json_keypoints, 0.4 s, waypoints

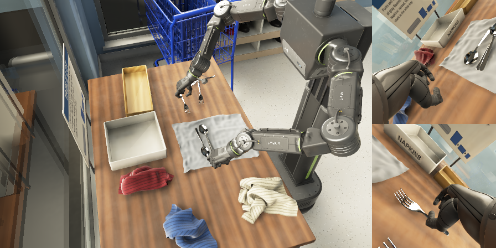R 551 -212 849, 0 0 -100, 100 3 0, 8, tips 14 25 91, 15 54 92, 6 37 62, -8 34 55, -18 33 50. L 525 264 902, 0 0 -100, -94 33 0, 10, tips 14 -24 91, 15 -55 92, 5 -37 62, -8 -34 55, -17 -33 49. Base. Camera 789 919 1906, -14 -66 -74, -97 24 -3
{"right": {"points": [551.0, -211.9, 968.8, 536.8, -212.1, 848.8, 564.9, -211.2, 848.8], "thumb": [14.3, 24.8, 91.0], "index": [14.9, 54.3, 92.2], "middle": [5.7, 36.7, 61.9], "ring": [-8.3, 33.8, 55.1], "little": [-18.1, 32.8, 49.6]}, "left": {"points": [524.7, 263.7, 1021.6, 511.1, 268.6, 901.6, 539.1, 258.7, 901.7], "thumb": [14.3, -23.5, 90.6], "index": [14.9, -55.0, 91.7], "middle": [5.1, -36.6, 61.9], "ring": [-7.9, -33.8, 55.0], "little": [-17.5, -33.0, 49.5]}, "base": [0.0, 0.0, 0.000]}

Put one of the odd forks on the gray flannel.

{"right": {"points": [550.2, -212.8, 922.9, 535.9, -213.0, 802.9, 564.2, -212.0, 802.9], "thumb": [14.2, 24.9, 91.0], "middle": [5.7, 36.7, 62.0], "little": [-17.9, 32.9, 49.7]}, "left": {"points": [524.6, 263.5, 1021.8, 511.3, 268.3, 901.7, 538.8, 258.5, 901.9], "thumb": [14.2, -23.5, 90.6], "index": [15.0, -55.4, 91.7], "middle": [5.1, -36.7, 61.7], "little": [-17.3, -33.0, 49.6]}, "base": [0.0, -0.1, 0.000]}
